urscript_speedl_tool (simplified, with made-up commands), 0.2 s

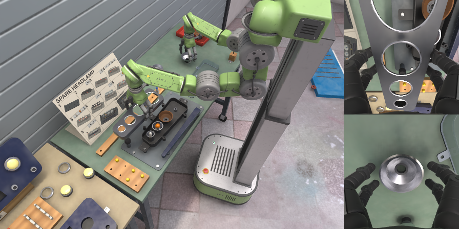R 106 1055 1304, 0 100 0, 46 0 -89, 93, tips 18 -55 146, 18 54 147, -18 55 146, -18 -54 146. L -153 935 746, 0 100 0, 83 0 -56, 91, tips 19 54 147, 18 -54 147, -18 -51 147, -18 52 146. Base. Camera 1094, 0 79 61, 100 0 0

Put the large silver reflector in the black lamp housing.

right: speedl(in_tool([0.000, 0.000, 0.000, 0.00, 0.00, 0.00]), a=5)
right: rq_move(76)
right: set_thumb([0.000, 0.016, 0.000])
right: set_index([0.000, -0.017, 0.000])
right: set_middle([0.000, -0.016, 0.002])
right: set_ring([0.000, 0.025, 0.002])
left: speedl(in_tool([0.000, 0.000, 0.000, 0.00, 0.00, 0.00]), a=5)
left: rq_move(100)
left: set_thumb([0.000, 0.000, 0.000])
left: set_index([0.000, 0.000, 0.000])
left: set_middle([0.000, 0.000, 0.000])
left: set_ring([0.000, 0.000, 0.000])
set_base([0.000, 0.000, 0.00])
